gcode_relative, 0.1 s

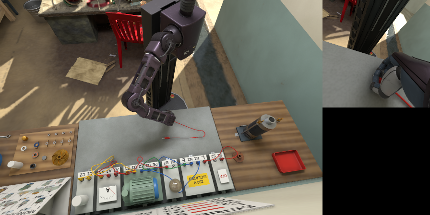R 223 -260 0, -5 -17 -98, -52 85 -12, 0, tips 15 34 90, 16 45 91, 5 36 56, -8 35 50, -18 34 45. Base. Camera 501 -601 1026, -31 33 -89, 68 73 3

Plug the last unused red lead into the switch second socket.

M100 (index) -0.3 -1.0 0.0
